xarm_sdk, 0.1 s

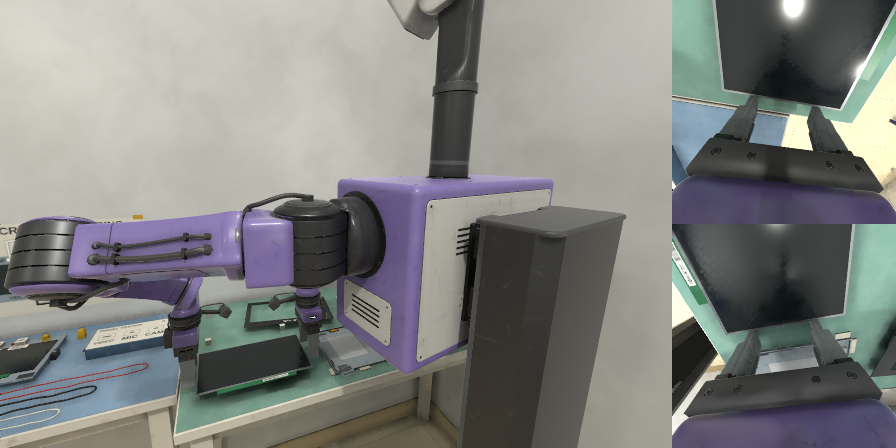R 398 79 40, 0 -1 -100, 98 -18 0, 70. L 451 369 41, 0 1 -100, -98 18 0, 70. Base. Camera -275 425 538, 82 -53 -21, -54 -84 1
right.set_servo_cartesian([397.6, 78.5, 40.0, -180.0, 0.7, 79.4])
right.set_gripper_position(631)
left.set_servo_cartesian([451.4, 369.1, 41.3, -180.0, 0.8, -100.6])
left.set_gripper_position(635)
base.move(0.0, 0.0, 0.0)

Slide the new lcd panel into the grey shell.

right.set_servo_cartesian([398.9, 86.5, 46.0, -180.1, -1.2, 79.4])
left.set_servo_cartesian([449.7, 359.8, 45.7, -180.0, -1.0, -100.7])
base.move(-0.1, 0.0, 0.0)
